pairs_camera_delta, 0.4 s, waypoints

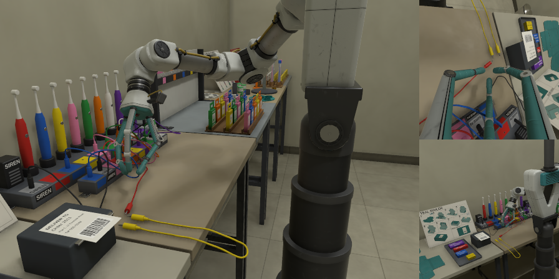R -188 72 783, -1 94 -34, -88 -16 -44, 22, tips 0 -18 200, 15 9 199, -15 9 199. Base. Camera 391, -1 -95 -31

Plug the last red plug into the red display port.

position x=+3 y=+79 z=-25 rotation rx=+0.4 ry=+2.6 rz=+1.1 grip=-1 thumb thumb_x=+0 thumb_y=-1 thumb_z=+0 index index_x=+0 index_y=+0 index_z=+0 middle middle_x=+0 middle_y=+0 middle_z=+0 | base forward=+0 left=+0 turn_left=+0.0
